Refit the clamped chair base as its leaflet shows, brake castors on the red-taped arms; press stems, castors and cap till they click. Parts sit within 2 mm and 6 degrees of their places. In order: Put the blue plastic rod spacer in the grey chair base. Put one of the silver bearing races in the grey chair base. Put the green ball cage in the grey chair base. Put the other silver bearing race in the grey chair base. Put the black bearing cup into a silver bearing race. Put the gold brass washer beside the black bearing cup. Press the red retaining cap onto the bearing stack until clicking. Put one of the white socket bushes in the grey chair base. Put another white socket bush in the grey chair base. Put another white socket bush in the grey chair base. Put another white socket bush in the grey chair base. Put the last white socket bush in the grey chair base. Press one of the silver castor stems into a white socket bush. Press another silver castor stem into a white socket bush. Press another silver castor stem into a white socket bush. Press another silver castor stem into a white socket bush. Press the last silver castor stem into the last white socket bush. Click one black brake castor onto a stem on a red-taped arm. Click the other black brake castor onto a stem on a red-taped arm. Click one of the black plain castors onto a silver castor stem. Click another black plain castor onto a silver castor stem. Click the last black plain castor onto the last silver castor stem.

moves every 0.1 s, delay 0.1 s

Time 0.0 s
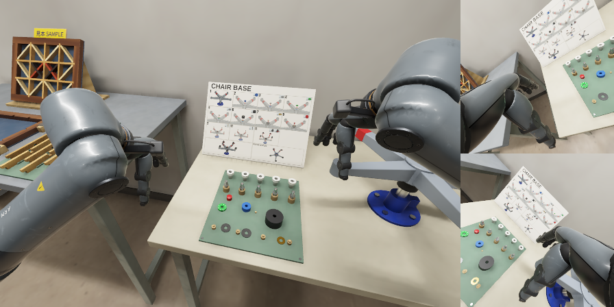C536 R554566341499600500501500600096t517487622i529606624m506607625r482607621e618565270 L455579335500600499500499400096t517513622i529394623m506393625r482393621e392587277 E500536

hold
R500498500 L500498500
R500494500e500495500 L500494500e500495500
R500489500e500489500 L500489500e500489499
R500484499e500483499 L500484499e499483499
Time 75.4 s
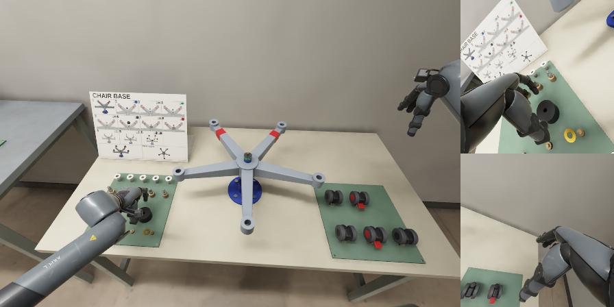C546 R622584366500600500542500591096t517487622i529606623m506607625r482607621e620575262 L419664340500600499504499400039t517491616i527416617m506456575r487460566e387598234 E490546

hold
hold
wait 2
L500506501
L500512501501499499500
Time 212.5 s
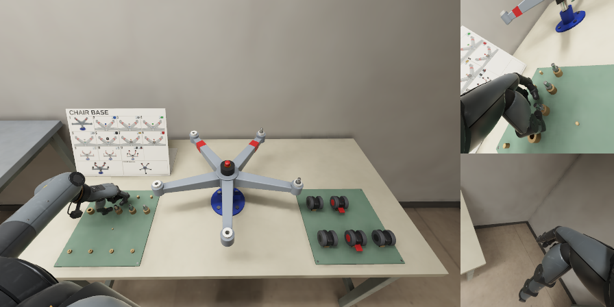C543 R676585276500600500585500553096t517487622i529606623m506607625r482607621e617576190 L391670359500600499436500423011t517473608i526435609m506456575r487460567e389594260 E523543

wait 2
Lt500497500i500503500
Lt500495500i499505500
hold
Li499505500
Li499505500
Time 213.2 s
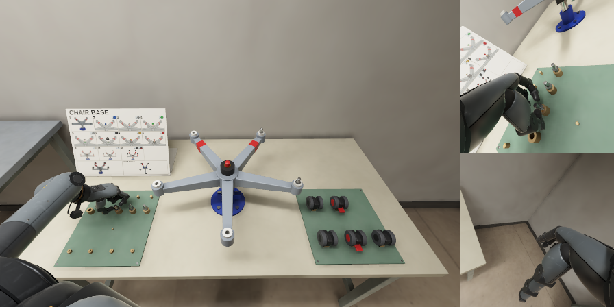C543 R676585276500600500585500553096t517487622i529606623m506607625r482607621e617576190 L391669359500600499436500423005t517469608i525439609m506456575r487460567e389594260 E523543

Lt500499500i499505500
Lt500498500i500505500
Lt500496500i500505500
Lt500500499i500501499
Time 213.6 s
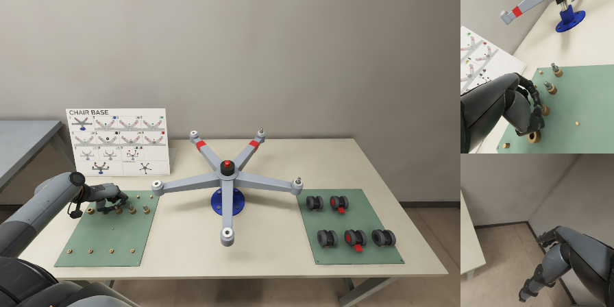C543 R676585276500600500585500553096t517487622i529606623m506607625r482607621e617576190 L391669359500600499436500423000t517467608i525445609m506456575r487460567e389594260 E523543

Lt501498498i500502498m500500499r500500499
Lt501496497i500504496m500500497r500500497
Lt501495498
Lt501494498i500506497m500500497r500500497
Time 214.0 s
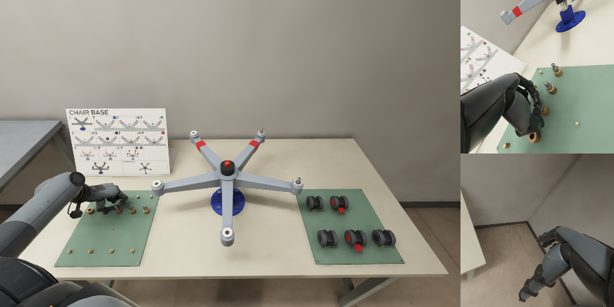C543 R676585276500600500585500553096t517487622i529606623m506607625r482607621e617576190 L391670359500600499436500423000t517467607i525445608m506456573r487460564e389594260 E523543

L500499500t501496499i500505498m500500497r500500497
L500498500t501498499i500503499m500500497r500500497
L500493500m500500497r500500497
L500487500t500498499m500500497r500499498
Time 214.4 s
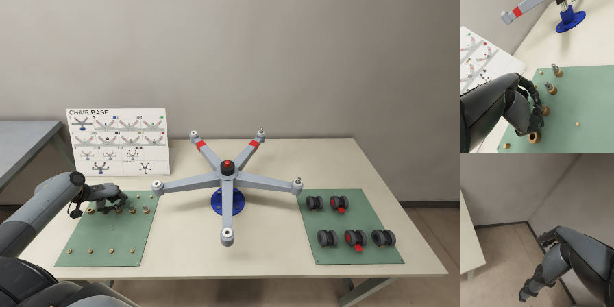C543 R676585276500600500585500553096t517487622i529606623m506607625r482607621e617576190 L391668359500600499436500423000t517467607i525445609m506456569r487460561e389593259 E523543

L500483500
L501480501
L507476506
L513471512500499500500
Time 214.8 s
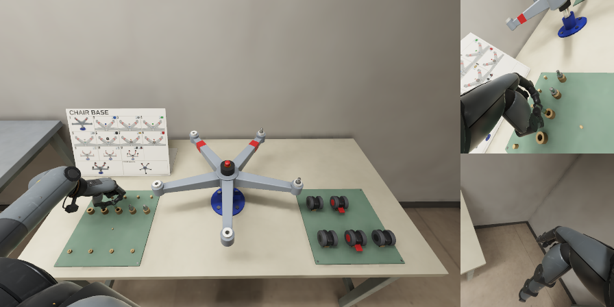C543 R676585276500600500585500553096t517487622i529606623m506607625r482607621e617576190 L392660360500600499436500423000t517467607i525446609m506456567r487459560e387590258 E523543

L521468519
L528467525
L533470528501499499500t501497499i500504498e499493521
L534472530502498499500e501494523
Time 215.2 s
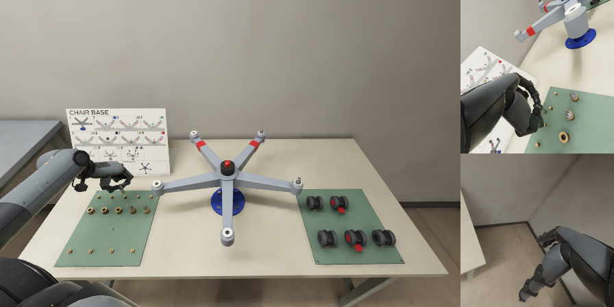C543 R676585276500600500585500553096t517487622i529606623m506607625r482607621e617576190 L403646370500600500437500422000t517467607i525446609m506456567r487459560e385587265 E523543

L535474530501498499500t501496499m500499499r500499499e503496525
L536476531501498498500e506498528
L536477532501498499500
L536478532502498499500
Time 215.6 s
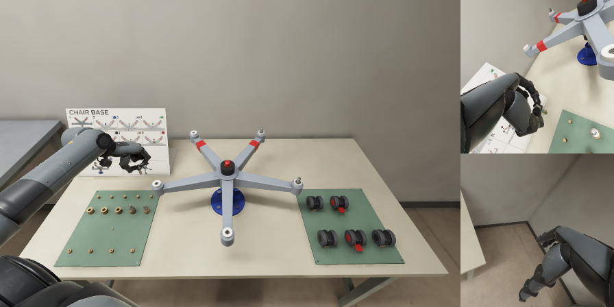C543 R676585276500600500585500553096t517487622i529606623m506607625r482607621e617576190 L419635384502600501440502420000t517466607i525446609m506455566r487458559e388585277 E523543

L537478532502498499500t501496499i500505498m500500499r500500499
L537479531t501495498i499505497m500500498
L537479531501498499500i499506496r500499498
L537479532502498499500t501494498m500500498
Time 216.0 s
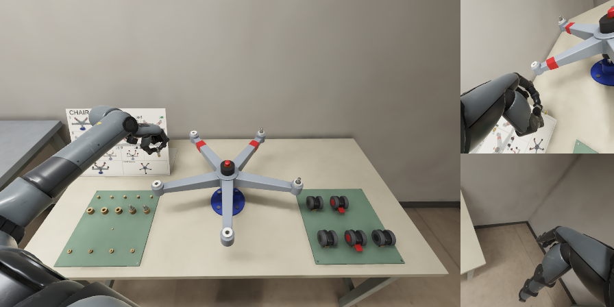C543 R676585276500600500585500553096t517487622i529606623m506607625r482607621e617576190 L435626398503600503442504418000t517466607i525446609m506455565r487458558e395585292 E523543

L537480532502498499500
L537481532502497499500
L536482531
L534484528
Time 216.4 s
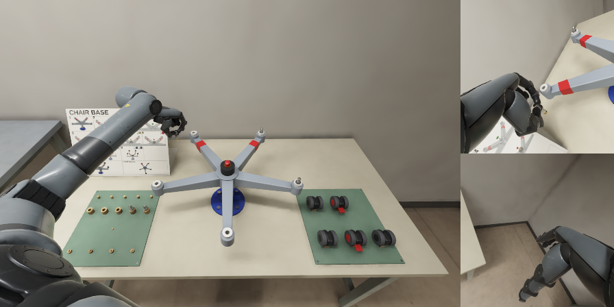C543 R676585276500600500585500553096t517487622i529606623m506607625r482607621e617576190 L451618412504600504445506417000t517466607i525446609m506455564r486457557e407584306 E523543

L528488523
L520493517
L511500509
L504506504
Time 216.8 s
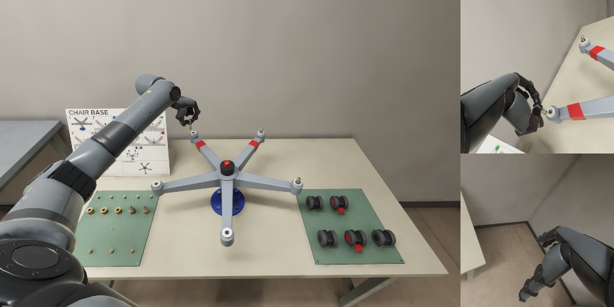C543 R676585276500600500585500553096t517487622i529606623m506607625r482607621e617576190 L460615419504600504445506417000t517466607i525446609m506455564r486457557e416582314 E523543

Lt502497499i500504497
L500501500t502498500i500503498m500500502r500501501
Lm500500503r500501502
hold
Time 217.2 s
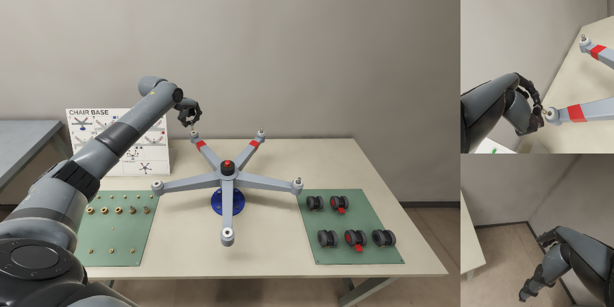C543 R676585276500600500585500553096t517487622i529606623m506607625r482607621e617576190 L460616420504600505445506417000t518467608i525446609m506455565r487458558e416583314 E523543

Lr500501502
hold
hold
L501504499
L502507499500500501500
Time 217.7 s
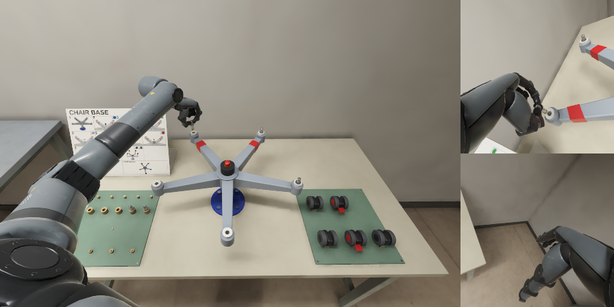C543 R676585276500600500585500553096t517487622i529606623m506607625r482607621e617576190 L460616420504600505445506417000t518467608i525446609m506455566r487459559e416583314 E523543

L502509499
L501508499
L500511499
L500512500
